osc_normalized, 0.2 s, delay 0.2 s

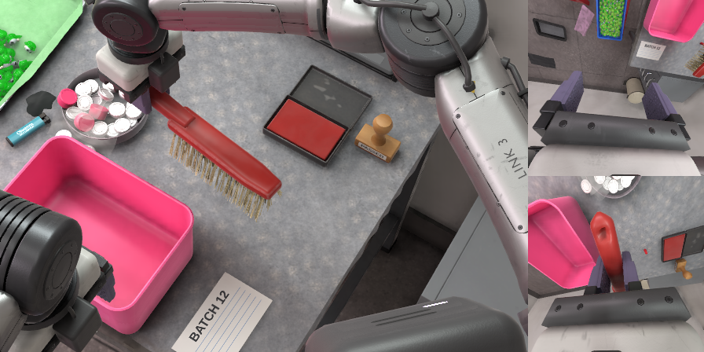R 649 -372 944, 0 0 -100, -14 -99 0, 22. L 484 -38 1120, 0 0 -100, 0 -100 0, 94. Camera 220 87 1857, 23 -42 -88, -85 -53 3

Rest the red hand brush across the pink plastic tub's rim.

[0.049, 0.058, -0.012, 0.002, -0.002, -0.220, 1.00, 0.000, 0.000, 0.000, 0.000, 0.000, 0.000, -1.00]
